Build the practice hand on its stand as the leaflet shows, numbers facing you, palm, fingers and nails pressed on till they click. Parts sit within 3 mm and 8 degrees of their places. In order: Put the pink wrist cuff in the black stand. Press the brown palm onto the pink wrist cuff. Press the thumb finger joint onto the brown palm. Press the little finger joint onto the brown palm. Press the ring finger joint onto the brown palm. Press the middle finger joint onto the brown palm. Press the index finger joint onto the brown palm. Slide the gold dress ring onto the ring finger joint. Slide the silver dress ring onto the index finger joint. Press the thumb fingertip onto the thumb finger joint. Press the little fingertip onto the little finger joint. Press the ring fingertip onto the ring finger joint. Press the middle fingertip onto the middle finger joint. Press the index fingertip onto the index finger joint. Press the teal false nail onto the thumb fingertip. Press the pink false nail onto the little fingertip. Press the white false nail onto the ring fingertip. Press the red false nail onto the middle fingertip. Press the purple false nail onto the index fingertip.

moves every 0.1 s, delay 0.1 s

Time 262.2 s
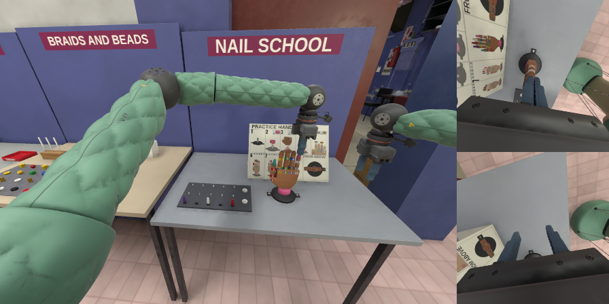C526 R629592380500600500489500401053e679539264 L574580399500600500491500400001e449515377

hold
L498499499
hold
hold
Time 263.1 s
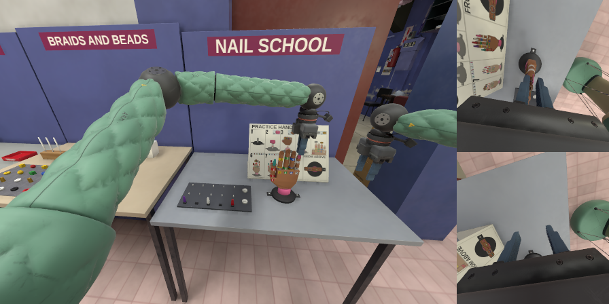C526 R629592380500600500489500401053e679539264 L574577399500600499491499400014e450514376

L456492493e460498499
L445504492e451504499
L445511491e450507498
L446516491e450511498
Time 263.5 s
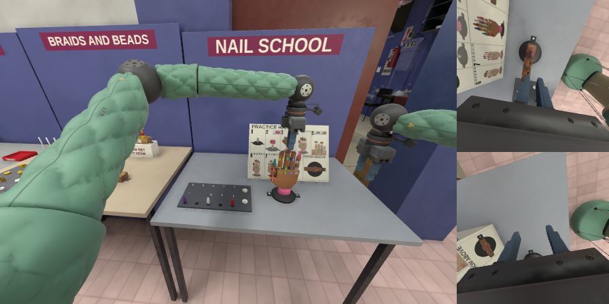C526 R629592380500600500489500401053e679539264 L559572397500600500491500400014e434511375

L446519491e450512496
L447521491e452512494
L447521491e452515493
L448522491e453516491
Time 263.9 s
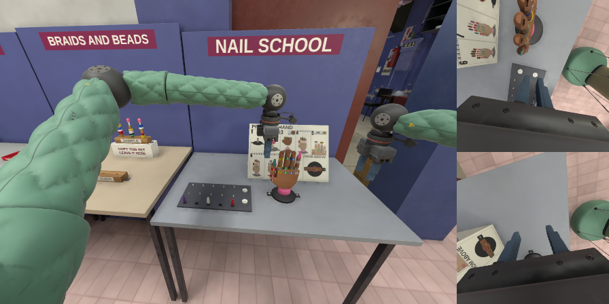C526 R629592380500600500489500401053e679539264 L536580393500600500491500400014e411515373

L448524491e454517489
L449525491e455519488
L449525491e455520486
L450527492e457521485
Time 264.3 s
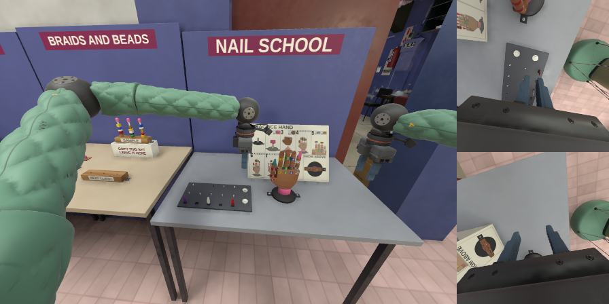C526 R629592380500600500489500401053e679539264 L514590390500600500491500400014e390522367

L452529492e460522484
L453532492e459523482
L455534492e461524481
L461535492e467522483
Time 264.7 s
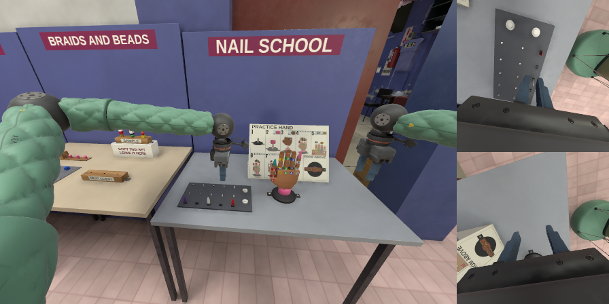C526 R629592380500600500489500401053e679539264 L493602386500600500491500400014e371531360

L469535493
L482527496
L492518498
hold
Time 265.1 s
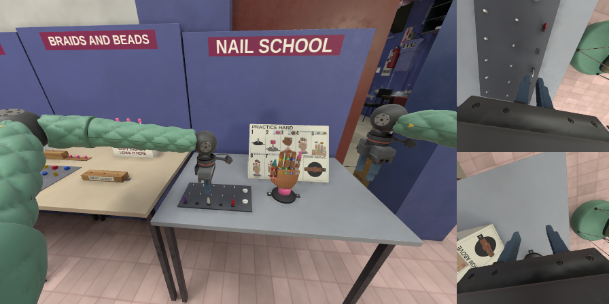C526 R629592380500600500489500401053e680539264 L480616384500600499491499400014e360540354

L500502499
hold
L500501499
hold
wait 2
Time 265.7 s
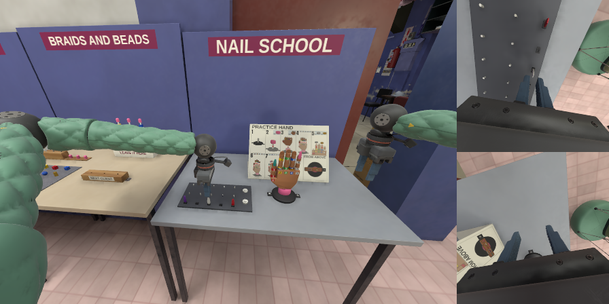C526 R629592380500600500489500401053e680539264 L479618384500600499491499400014e359541353

hold
hold
L501500499
L502500499
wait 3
L499508499501500500500
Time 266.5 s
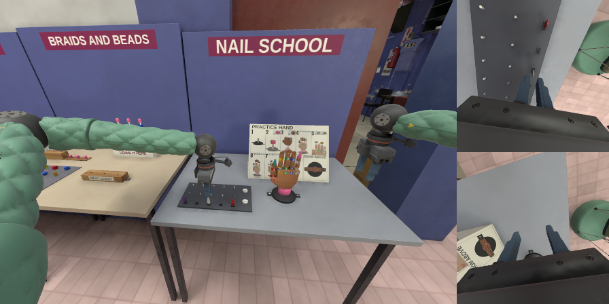C526 R629592380500600500489500401053e680539264 L480618384500600499491499400014e360541354

L499515499
L500517499
L500515499
L500512499
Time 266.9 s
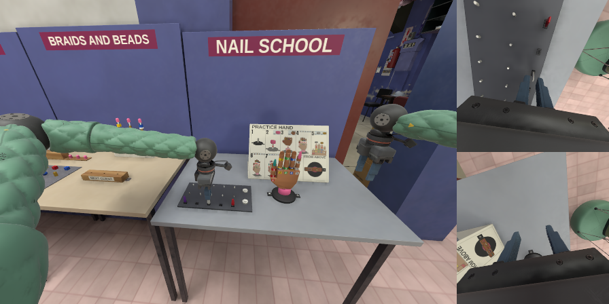C526 R629592380500600500489500401053e680539264 L480623384500600500491500400014e360543354

L500508499e504499503
hold
L500501499
hold
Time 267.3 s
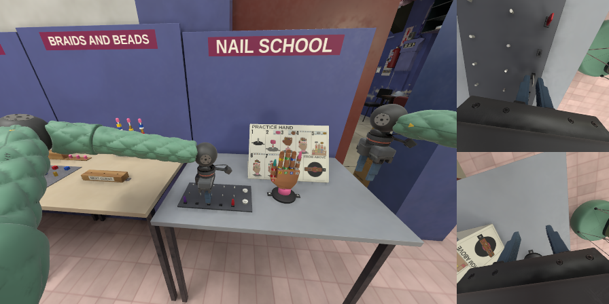C526 R629592380500600500489500401053e680539264 L480627384500600500491500400014e361543355

L500500499500501500486
L500500499
hold
hold
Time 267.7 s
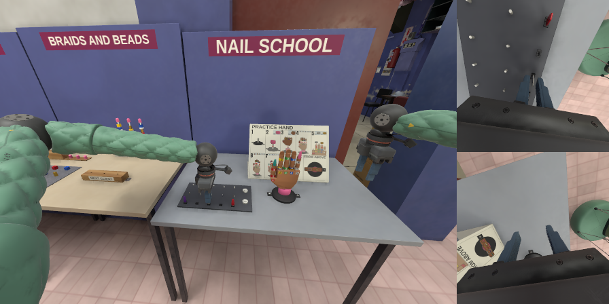C526 R629592380500600500489500401053e680539264 L480627384500600500490500400008e361543355

hold
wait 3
L502488500
L507475501
L520465503
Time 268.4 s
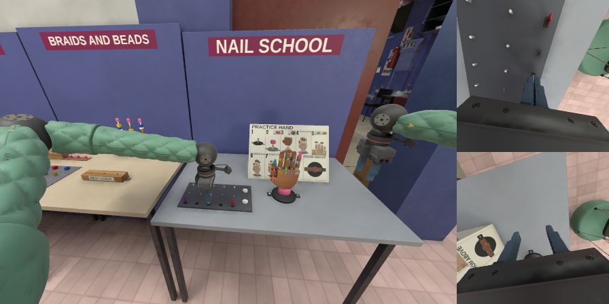C526 R629592380500600500489500401053e680539264 L480625384500600500490500400001e361543355

L532463504e530477517
L540464506e537474520
L543465507e539475520
L543467506e541478519
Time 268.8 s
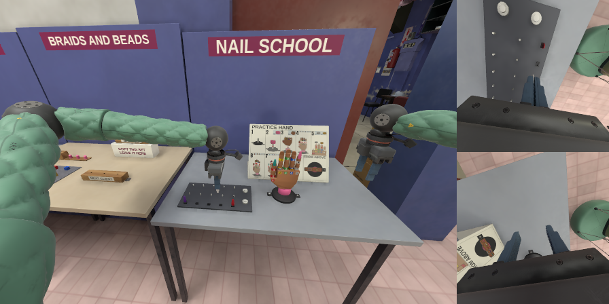C526 R629592380500600500489500401053e680539264 L492610386500600500490500400001e371534360

L544467506e542479518
L544469507e543481517
L545468507e544481515
L545469507e545482513
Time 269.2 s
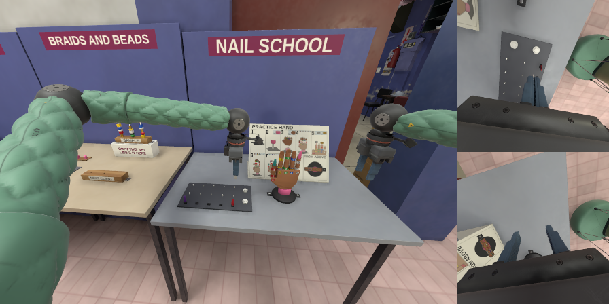C526 R629592380500600500489500401053e679539264 L511595390500600500490500400001e388525367

L545470507e546483512
L545471507e545484510
L545471507e546486509
L546471507e548486507
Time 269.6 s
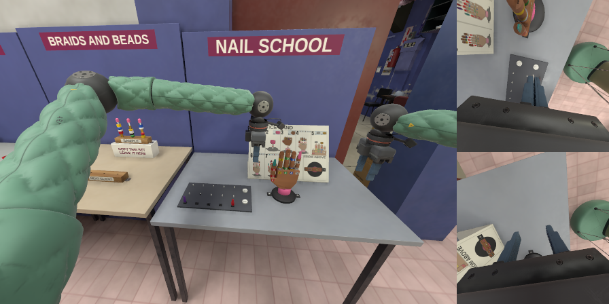C526 R629592380500600500489500401053e679539264 L530582393500600500491500400001e406517372

L546472508e548486505
L545473508e548489504
L545474507e548491503
L543477507e547493502
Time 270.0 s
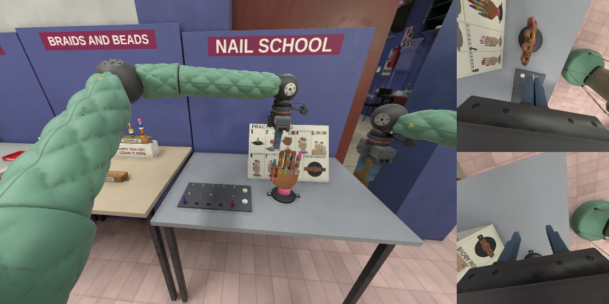C526 R629592380500600500489500401053e679539264 L550570397500600500490500400001e426510374

L538481506e542495500
L526489504
L514496502
L505500501
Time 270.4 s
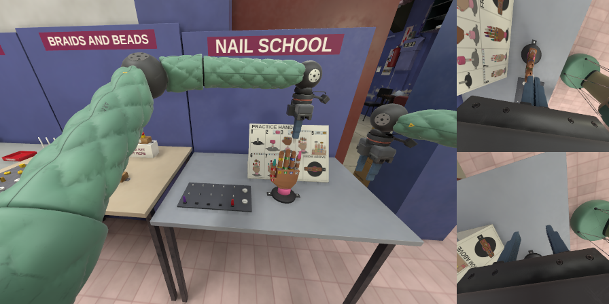C526 R629592380500600500489500401053e679539264 L567561399500600500490500400001e443507374

hold
hold
hold
hold
hold
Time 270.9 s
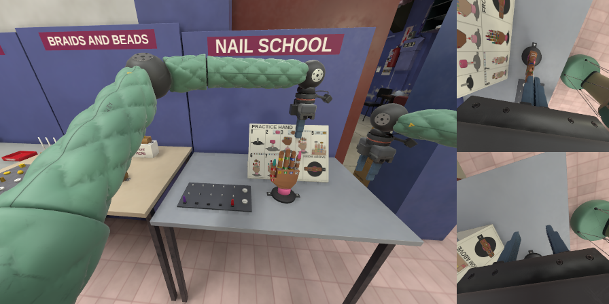C526 R629592380500600500489500401053e679539264 L568561400500600500490500400001e445507374

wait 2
L497500500
hold
L497500499
L498500499
hold
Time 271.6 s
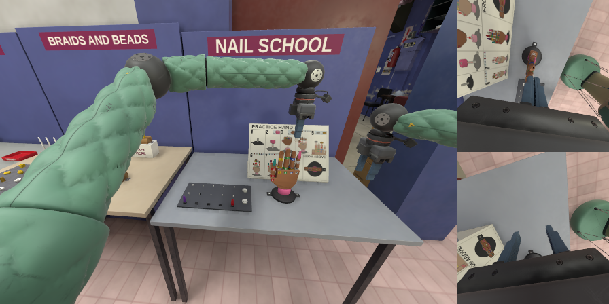C526 R629592380500600500489500401053e679539264 L568561400500600500490500400001e444507374

hold
L499510499
L499519498
L499521498e501509504
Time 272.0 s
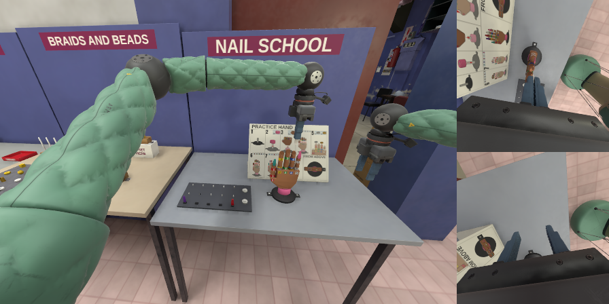C526 R629592380500600500489500401053e679539264 L568564400500600500491500400001e444508374

L499517499e502507503
L498514499e503508504
L498513500e503508504
L499511501e503507503
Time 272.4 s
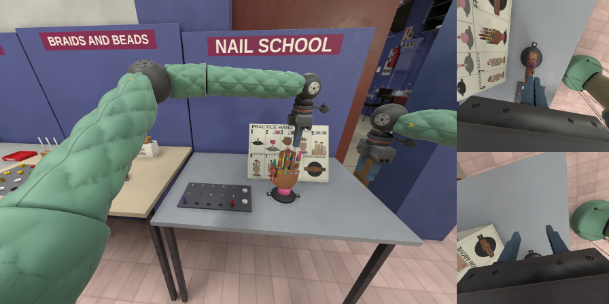C526 R629593380500600500489500401053e679539264 L568571399500600500490500400001e444511375

L499510501e503508503
L499509500e503508503
L499509499e503506502
L499509499
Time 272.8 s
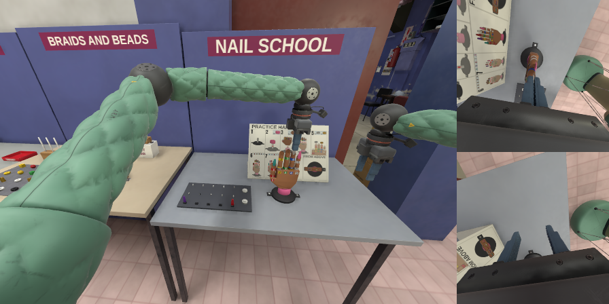C526 R629592380500600500489500401053e679539264 L568575400500600500490500400001e444513376

L499509499
L499510499
hold
L498509500
hold
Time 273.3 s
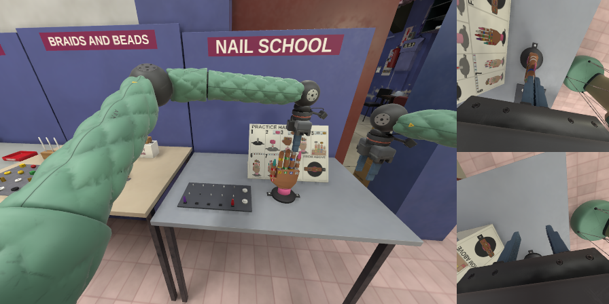C526 R629592380500600500489500401053e679539264 L568576400500600501490501400001e444513377

L498508500
L498504500
L498499499
L499498499
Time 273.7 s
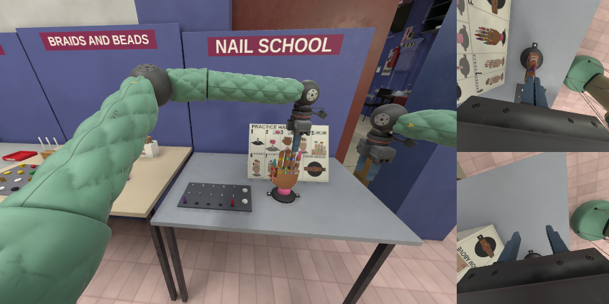C526 R629592380500600500489500401053e679539264 L568576400500600500490500400001e444513377

hold
hold
hold
L498498499500500499513
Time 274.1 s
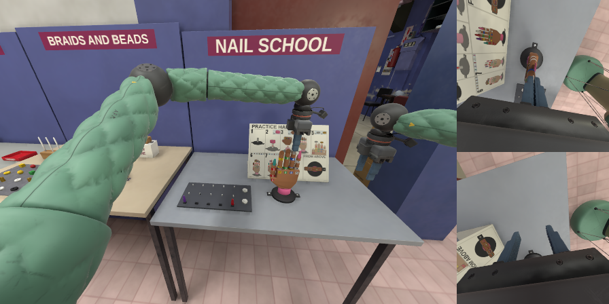C526 R629592380500600500489500401053e679539264 L568576400500600500490500400001e444513376

hold
hold
hold
hold
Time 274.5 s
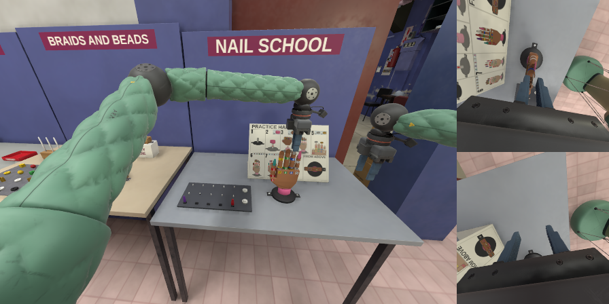C526 R629592380500600500489500401053e679539264 L568575400501600500490500400014e443513376

hold
hold
L497488499
L492479498e497490496
L476487493
